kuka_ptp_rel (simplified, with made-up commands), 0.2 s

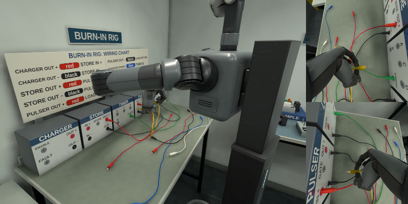R joints 83 52 -88 94 -95 75 -11, 541 -64 108, 29 49 -82, -21 -80 -56, 0, tips 14 32 108, 24 52 110, 6 45 64, -14 42 57. L joints 64 56 -66 112 -104 94 30, 457 97 126, 51 -26 -82, 61 -57 55, 0, tips 17 -35 107, 25 -56 108, 6 -45 63, -14 -43 56. Torso joints 672. Base. Camera -243 677 495, 69 -64 -33, -68 -73 0

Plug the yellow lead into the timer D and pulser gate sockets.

R: PTP_REL {A1 -0.93, A2 0.51, A3 0.24, A4 -0.82, A5 0.13, A6 -1.67, A7 -3.96}
L: PTP_REL {A1 0.81, A2 -3.79, A3 -0.75, A4 -5.48, A5 -1.47, A6 -1.94, A7 -4.60}
L: SET_thumb({thumb_x -0.6, thumb_y -2.2, thumb_z -1.6})
L: SET_index({index_x 0.0, index_y 2.5, index_z -1.0})
